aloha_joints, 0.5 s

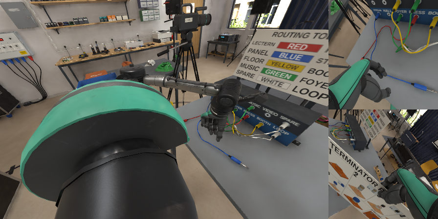R joints 137 45 -123 54 -42 80 141, 581 -330 373, -6 0 -100, 71 70 -4, 0, tips 16 40 125, 22 53 126, 4 51 123, -13 48 121, -27 49 108. L joints 60 83 -59 137 70 -98 121, 343 283 91, -11 -34 -93, -34 -87 36, 33, tips 15 -22 124, 23 -69 125, 6 -71 126, -10 -40 66, -21 -39 59. Torso joints 273. Base. Head 69 37. Camera 72 81 479, 23 74 -63, 93 -36 -9
[1.047, 1.450, -1.022, 2.396, 1.227, -1.712, 2.115, 0.34, 0.015, -0.022, 0.124, 0.023, -0.069, 0.125, 0.006, -0.071, 0.126, -0.010, -0.040, 0.066, -0.021, -0.039, 0.059, 2.394, 0.778, -2.147, 0.936, -0.739, 1.400, 2.469, 0.00, 0.016, 0.040, 0.125, 0.022, 0.053, 0.126, 0.004, 0.051, 0.123, -0.013, 0.048, 0.121, -0.027, 0.049, 0.108, 0.273, 0.000, 0.000, 0.000, 1.204, 0.652]

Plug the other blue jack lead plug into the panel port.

[1.104, 1.119, -1.133, 2.316, 1.036, -1.850, 2.179, 0.32, 0.015, -0.024, 0.124, 0.023, -0.069, 0.125, 0.006, -0.070, 0.125, -0.010, -0.040, 0.066, -0.021, -0.039, 0.059, 2.399, 0.782, -2.148, 0.945, -0.741, 1.399, 2.473, 0.00, 0.017, 0.073, 0.108, 0.018, 0.027, 0.113, 0.005, 0.044, 0.120, -0.012, 0.044, 0.119, -0.027, 0.049, 0.108, 0.274, 0.000, 0.000, 0.000, 1.203, 0.651]
